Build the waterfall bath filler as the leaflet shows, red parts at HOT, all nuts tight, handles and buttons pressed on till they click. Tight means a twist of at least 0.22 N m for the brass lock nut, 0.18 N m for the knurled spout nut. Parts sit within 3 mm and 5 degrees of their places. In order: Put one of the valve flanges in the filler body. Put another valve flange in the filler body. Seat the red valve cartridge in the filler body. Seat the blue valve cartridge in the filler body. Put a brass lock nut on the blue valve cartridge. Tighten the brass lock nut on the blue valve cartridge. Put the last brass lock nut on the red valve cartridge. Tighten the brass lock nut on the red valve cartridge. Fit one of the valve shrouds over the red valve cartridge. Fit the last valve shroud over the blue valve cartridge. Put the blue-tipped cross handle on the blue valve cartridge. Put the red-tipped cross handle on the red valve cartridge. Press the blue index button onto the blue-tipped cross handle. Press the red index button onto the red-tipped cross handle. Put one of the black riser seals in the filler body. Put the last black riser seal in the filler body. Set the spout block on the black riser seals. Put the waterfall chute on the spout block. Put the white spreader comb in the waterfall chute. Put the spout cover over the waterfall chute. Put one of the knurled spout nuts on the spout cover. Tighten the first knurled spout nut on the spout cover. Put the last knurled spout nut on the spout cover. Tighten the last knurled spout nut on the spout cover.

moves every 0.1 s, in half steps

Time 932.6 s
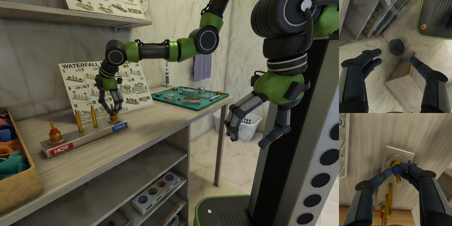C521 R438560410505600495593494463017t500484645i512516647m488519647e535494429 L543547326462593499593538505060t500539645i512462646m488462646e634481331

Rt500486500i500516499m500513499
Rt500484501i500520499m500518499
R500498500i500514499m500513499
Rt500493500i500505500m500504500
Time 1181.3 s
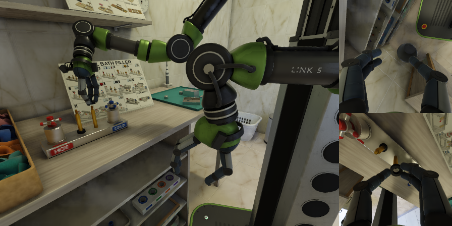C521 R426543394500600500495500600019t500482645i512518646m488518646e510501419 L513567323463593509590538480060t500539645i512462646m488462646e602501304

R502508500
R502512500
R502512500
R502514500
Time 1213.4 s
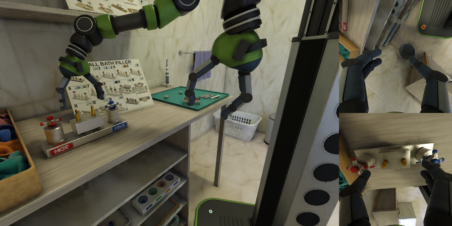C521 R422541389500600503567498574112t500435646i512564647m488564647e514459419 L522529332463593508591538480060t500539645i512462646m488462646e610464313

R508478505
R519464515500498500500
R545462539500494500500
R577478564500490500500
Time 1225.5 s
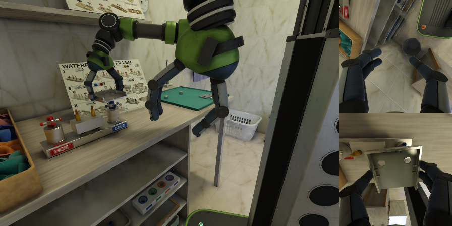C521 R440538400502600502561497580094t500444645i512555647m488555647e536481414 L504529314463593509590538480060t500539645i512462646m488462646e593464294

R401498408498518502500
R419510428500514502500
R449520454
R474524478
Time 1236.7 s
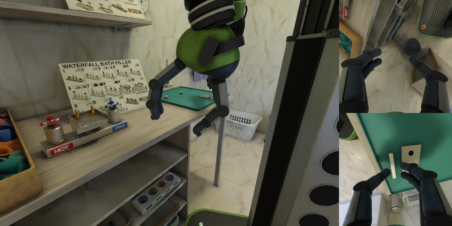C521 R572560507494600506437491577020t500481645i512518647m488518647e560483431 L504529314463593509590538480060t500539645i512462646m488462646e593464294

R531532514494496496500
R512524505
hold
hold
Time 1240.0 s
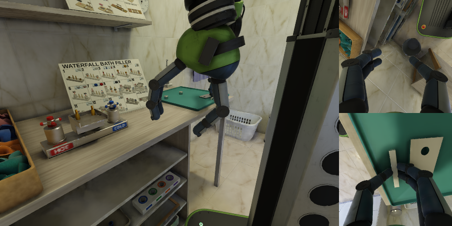C521 R574574508496600505436494577007t500486645i512511647m488511647e561480441 L504529314463593509590538480060t500539645i512462646m488462646e593464294

hold
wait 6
R498498498
R498494498
R498490498
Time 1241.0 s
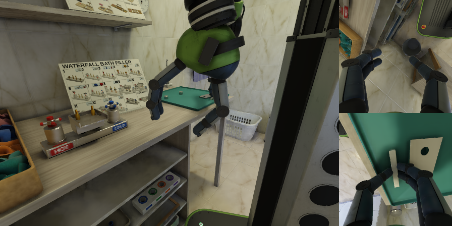C521 R574574508496600505436494577008t500486645i512511647m488511647e561481441 L504529314463593509590538480060t500539645i512462646m488462646e593464294

R500484498
R496474496500498500500
R491460491500494500500
R474450478500484500500
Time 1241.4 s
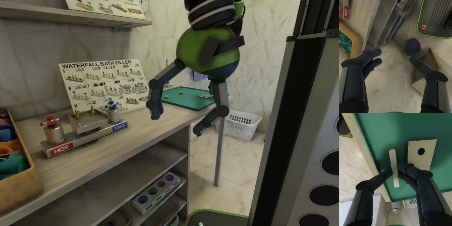C521 R573570507496600505435494575008t500486645i512511647m488511647e561481439 L504529314463593508590538480060t500539645i512462646m488462646e593464294

R451444458500468500500
R422444438500452500500
R400452420500438500500
R385460407500430500500
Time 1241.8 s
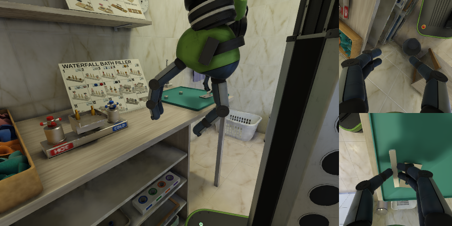C521 R561561498495600504417494556007t500486645i512511647m488511647e559484425 L504529314463593508590538480060t500539645i512462646m488462646e593464294

R379468401500424500500
R377472399500422502500
R375476400500420502500
R375478400500420502500
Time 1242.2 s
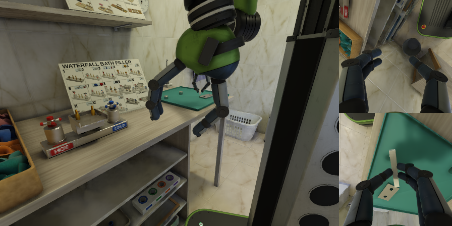C521 R542557482495600502401494516007t500486645i512511647m488511647e562484408 L504529314463593509590538480060t500539645i512462646m488462646e592464294

R375478400500420502500
R375478398498422502500
R375478398498422502500
R373478398498422502500
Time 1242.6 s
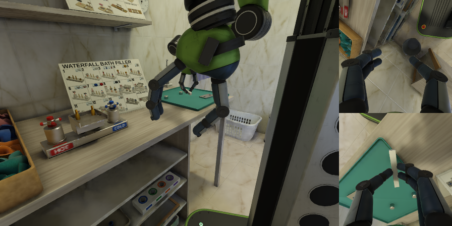C521 R522553465495600499404495473007t500486645i512511647m488511647e570483404 L504529314463593509590538480060t500539645i512462646m488462646e592464294

R373480400498420502500
R373478400498420502500
R371478400498420502500
R371478398498422502500
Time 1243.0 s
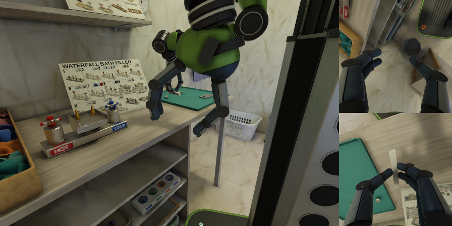C521 R502550449496600497424495435007t500486645i512511647m488511647e572483409 L504529314463593509590538480060t500539645i512462646m488462646e593464294

R371478398498422502500
R371478398498422502500
R371478398498420502500
R373478398498420502500
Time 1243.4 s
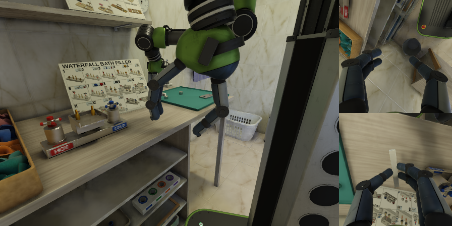C521 R482546433498600495459495409007t500486645i512511647m488511647e563484414 L504529314463593509590538480060t500539645i512462646m488462646e593464294

R373476398498420502500t500507498i500493497m500493497
R371476398498420502500
R371476398498422500500
R371476400498422500500
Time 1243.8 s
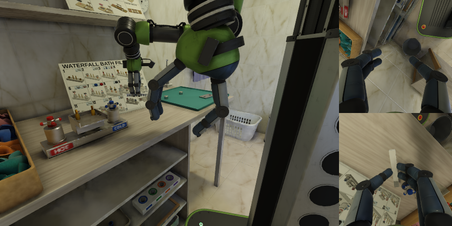C521 R462543416501600494501494400008t500486645i512510646m488511646e550484413 L504529314463593509590538480060t500539645i512462646m488462646e593464294

R373476400498422500500
R373478400498422502500
R373478400498420502500
R375486400498422502500
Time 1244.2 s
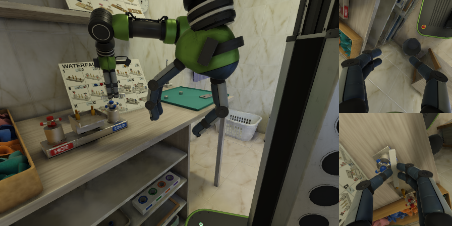C521 R442540400504600495543493410008t500486645i512510646m488511646e534480408 L504529314463593509590538480060t500539645i512462646m488462646e593464294

R381496405498424502500
R398514418498436502500
R424536440498452502500
R455548463500470502500
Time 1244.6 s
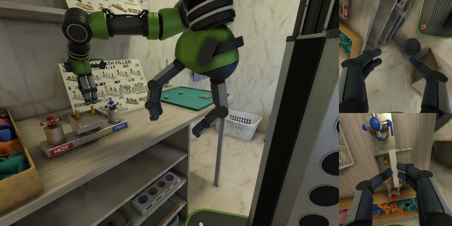C521 R427543387506600496571493430008t500486645i512510646m488511646e519474402 L504529314463593509590538480060t500539645i512462646m488462646e593464294

R479546482
R494534494
R500520500
hold
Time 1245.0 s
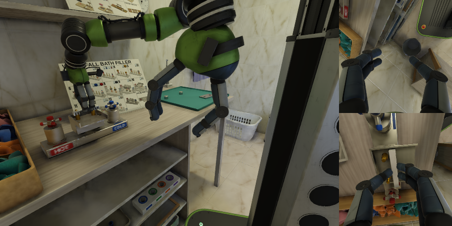C521 R425548386505600496574493433008t500486645i512510646m488511646e515472401 L504529314463593509590538480060t500539645i512462646m488462646e593464294

R502504502
hold
hold
hold
R502502500502500504500
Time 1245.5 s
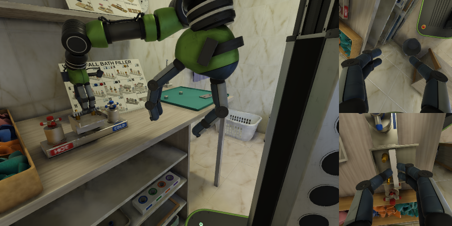C521 R425549386505600496574494433008t500486645i512510646m488511646e515472401 L504529314464593509590537480060t500539645i512462646m488462646e593464294

R504506498507500511500
R504510498513502517500
R506514496517502519500
R504514496518502521500
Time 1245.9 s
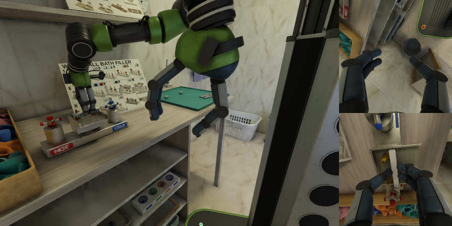C521 R425550386497600503573504432008t500486645i512510646m488511646e518473400 L504529314463593509590538480060t500539645i512462646m488462646e593464294

R504514498518502521500
R504514498513500517500
R504514500m500495498
R504512498
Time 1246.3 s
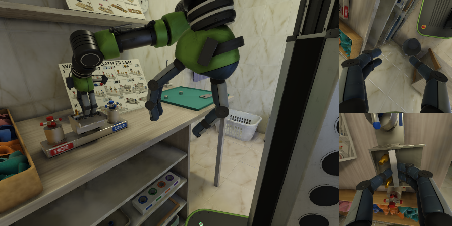C521 R425553386488599509572515433008t500486645i512510646m488511646e521475399 L504529314463593509590538480060t500539645i512462646m488462646e593464294

R506510496500500500500
R506504496494500494500
R502502498489500487500
R500502502481500481500
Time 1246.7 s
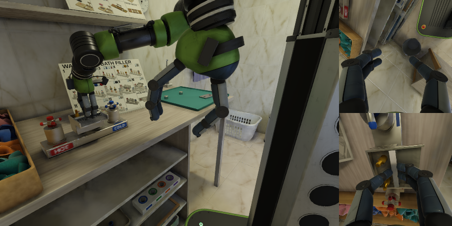C521 R425554385492599506573510432008t500486645i512510646m488511646e520474399 L504529314463593509590538480060t500539645i512462646m488462646e593464294

R496500506478500478500
R495502508480500478500
R498504506
R500506504
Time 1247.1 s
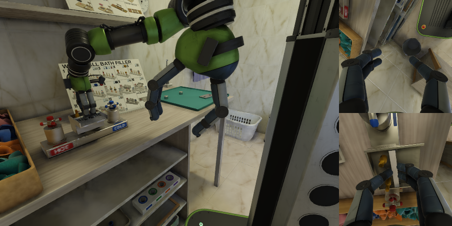C521 R425554386503600497573496432007t500486645i512510646m488511646e515472400 L504529314463593509590538480060t500539645i512462646m488462646e593464294

R502506502496500498500
hold
R504498500500500500500
hold
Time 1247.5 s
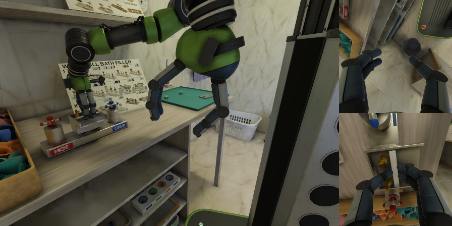C521 R425554386503600496573495432008t500486645i512511646m488511646e514471400 L504529314463593509590538480060t500539645i512462646m488462646e593464294

hold
R502500500
hold
hold
R504500500t500504499i500496499m500497499
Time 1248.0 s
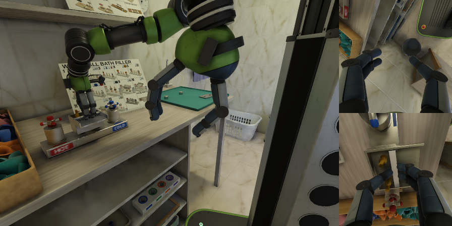C521 R425554386503600496573495432008t500486645i512511646m488511646e515472400 L504529314463593509590538480060t500539645i512462646m488462646e593464294

R504500500498500500500t500501500i500499500m500499500
Rt500499500i500502500m500502500
Rt500497500i500503500m500503500
Rt500496500i500504500m500504500
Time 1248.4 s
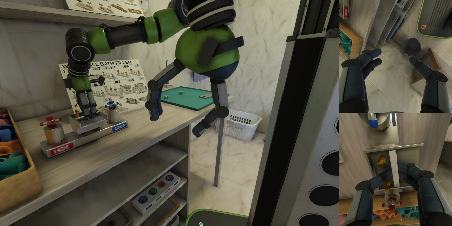C521 R425554385503600495573495432012t500485645i512513647m488514647e515472401 L504529314463593509590538480060t500539645i512462646m488462646e593464294

Ri500503500m500503500
Rt500496500
hold
Rt500496501
R502496502t500497501
